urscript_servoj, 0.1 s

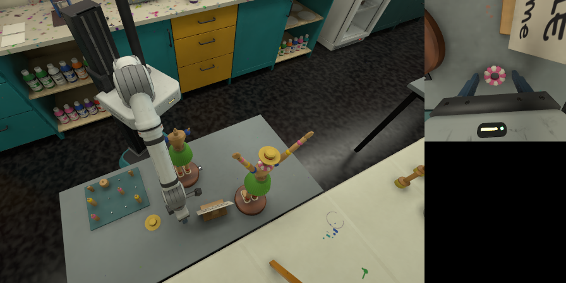R joints 28 56 92 0 32 85, 573 -271 734, 0 0 -100, 92 -39 0, 75. Torso joints 487. Base. Camera 843 -414 1662, -35 46 -82, 79 61 1
servoj([0.4869, 0.9734, 1.6068, 0.0021, 0.5653, 1.4853])
rq_move(82)
set_torso([0.487])
set_base([0.000, 0.000, 0.0000])

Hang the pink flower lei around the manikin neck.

servoj([0.4877, 0.9790, 1.6074, 0.0023, 0.5584, 1.4844])
set_base([0.000, 0.000, -0.0002])
